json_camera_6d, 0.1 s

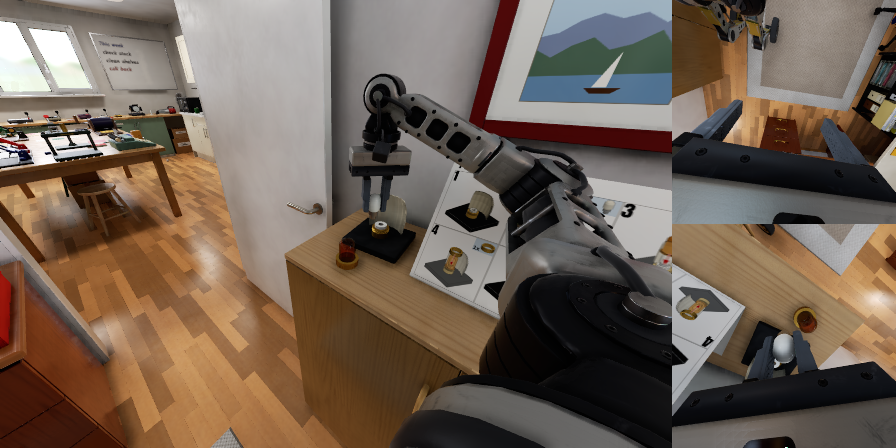R 83 -40 505, -1 86 50, -100 4 -7, 26. L -367 95 -179, 0 87 50, -70 36 -62, 110. Base. Head -46 30. Camera 401, 0 -87 -50
{"right": {"position": [0.083, -0.040, 0.505], "rotation": [0.083, 0.503, -0.860, -0.997, 0.036, -0.075], "gripper": 0.026}, "left": {"position": [-0.367, 0.095, -0.179], "rotation": [0.718, 0.349, -0.602, -0.696, 0.360, -0.622], "gripper": 0.110}, "base": [0.000, 0.000, 0.000], "head": [-0.801, 0.524]}

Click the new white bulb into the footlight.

{"right": {"position": [0.087, -0.044, 0.514], "rotation": [0.048, 0.504, -0.862, -0.999, 0.018, -0.045], "gripper": 0.021}, "left": {"position": [-0.367, 0.095, -0.178], "rotation": [0.718, 0.349, -0.602, -0.696, 0.360, -0.622], "gripper": 0.110}, "base": [0.000, 0.000, 0.000], "head": [-0.800, 0.524]}
